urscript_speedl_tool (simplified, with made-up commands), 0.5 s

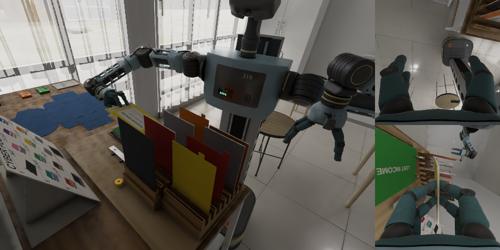R -266 413 767, 80 12 -59, 20 -98 7, 0, tips 18 -6 130, 19 8 131, -19 7 131, -19 -6 130. L 382 342 446, 0 100 0, -85 0 53, 112, tips 19 66 131, 19 -66 131, -19 -66 131, -19 66 131. Base. Camera 576, 3 55 84, 100 -5 0

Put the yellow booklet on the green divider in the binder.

right: speedl(in_tool([0.043, -0.064, -0.007, -0.19, -0.18, 0.27]), a=5)
right: rq_move(255)
right: set_thumb([0.000, 0.000, 0.000])
right: set_index([0.000, 0.000, 0.000])
right: set_middle([0.000, 0.000, 0.000])
right: set_ring([0.000, 0.000, 0.000])
left: speedl(in_tool([0.000, 0.001, 0.000, 0.00, 0.00, 0.00]), a=5)
left: rq_move(0)
left: set_thumb([0.000, 0.000, 0.000])
left: set_index([0.000, 0.000, 0.000])
left: set_middle([0.000, 0.000, 0.000])
left: set_ring([0.000, 0.000, 0.000])
set_base([0.000, 0.000, 0.000])
